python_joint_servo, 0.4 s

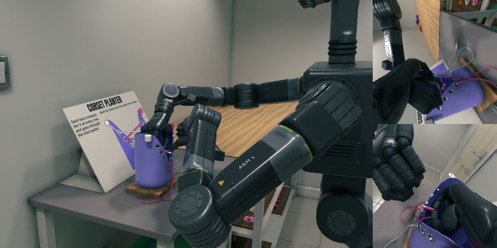R joints 78 22 -74 69 116 -66 -44, 514 16 127, -21 22 -95, 10 97 20, 0, tips 17 36 106, 19 52 108, 6 44 67, -10 42 60, -21 40 54. L joints 47 36 -52 128 37 -59 -39, 459 24 159, 81 -8 -59, 9 100 0, 7, tips 18 -31 106, 18 -63 108, 7 -44 74, -10 -40 66, -21 -39 60. Torso joints 273. Base. Camera 13 965 500, 39 -89 -25, -92 -40 1
right.servo_j([1.356, 0.380, -1.285, 1.198, 2.018, -1.154, -0.776])
right.gripper.move(0.000)
right.move_thumb(0.017, 0.036, 0.106)
right.move_index(0.019, 0.052, 0.108)
right.move_middle(0.006, 0.044, 0.067)
right.move_ring(-0.010, 0.042, 0.060)
right.move_little(-0.021, 0.040, 0.054)
left.servo_j([0.823, 0.626, -0.908, 2.243, 0.648, -1.030, -0.688])
left.gripper.move(0.007)
left.move_thumb(0.018, -0.031, 0.106)
left.move_index(0.018, -0.063, 0.108)
left.move_middle(0.007, -0.044, 0.074)
left.move_ring(-0.010, -0.040, 0.066)
left.move_little(-0.021, -0.039, 0.060)
torso.move(0.273)
base.move(0.000, 0.000, 0.000)

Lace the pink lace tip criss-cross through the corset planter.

right.servo_j([1.340, 0.419, -1.278, 1.243, 2.001, -1.073, -0.667])
right.move_thumb(0.018, 0.039, 0.105)
right.move_index(0.020, 0.048, 0.105)
right.move_middle(0.006, 0.044, 0.066)
right.move_ring(-0.010, 0.042, 0.059)
left.servo_j([0.869, 0.647, -0.957, 2.237, 0.663, -1.033, -0.795])
left.move_middle(0.007, -0.044, 0.073)
